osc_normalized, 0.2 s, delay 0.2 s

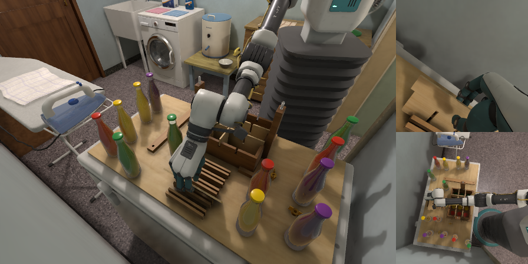R 643 -431 942, 0 0 -100, 93 -38 0, 17, tips 15 31 124, 24 62 125, 6 63 125, -10 40 66, -21 39 59. Base. Camera 922 -351 1425, -70 -15 -70, -18 98 -3

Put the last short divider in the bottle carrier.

[-0.059, 0.028, -0.005, 0.000, 0.000, 0.000, 0.67, 0.000, 0.013, 0.000, 0.000, -0.012, 0.000, 0.001, -0.014, 0.001, 0.000, 0.000, 0.000, 0.000, 0.000, 0.000, 0.000, 0.000, 0.000]
